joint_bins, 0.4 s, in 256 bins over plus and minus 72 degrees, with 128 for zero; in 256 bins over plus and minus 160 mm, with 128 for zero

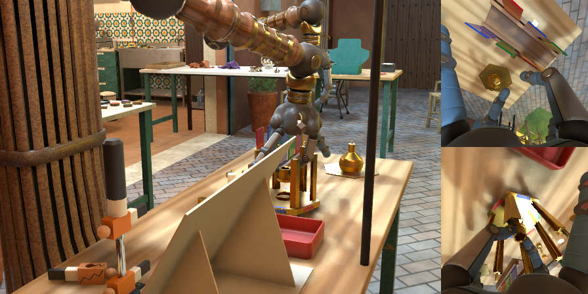R joints 14 70 -106 75 81 -71 -92, 654 51 102, -11 4 -99, -91 39 12, 27, tips 0 -6 177, 146 0 157, 0 40 182, -146 0 157. L joints 80 52 -86 107 54 -103 11, 581 467 218, 0 0 -100, -98 19 0, 39, tips 0 30 179, 146 0 158, 0 -29 178, -146 0 158. Torso joints 522. Base. Camera 1033 -1124 474, -43 87 -24, 90 44 -2

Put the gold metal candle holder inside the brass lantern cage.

126 124 126 122 127 132 125 17 128 128 128 128 128 128 128 128 128 128 128 128 128 128 128 128 128 128 128 52 128 128 128 128 128 128 128 128 128 128 128 128 127 128 128 128
